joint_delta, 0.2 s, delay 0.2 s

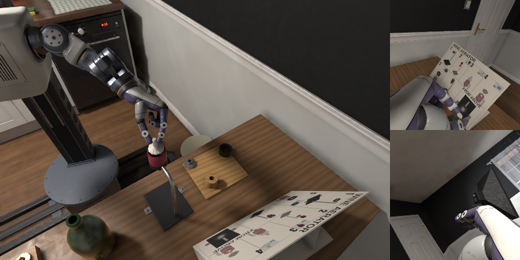R joints 83 17 -50 125 11 -70 130, 469 90 611, 35 94 5, 84 -33 43, 96, tips 15 -12 123, 21 106 124, 4 106 125, -13 107 122, -28 104 102. L joints 37 46 3 114 16 -100 96, 587 477 344, 75 -13 -64, -16 -99 1, 1, tips 15 -35 125, 16 -57 126, 7 -44 64, -10 -42 57, -22 -41 52. Torso joints 645. Camera 962 463 780, -64 21 -74, 29 96 2

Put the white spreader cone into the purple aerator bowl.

L491495505496502505502499t502485495i502515494m500500499r500500500l500499500
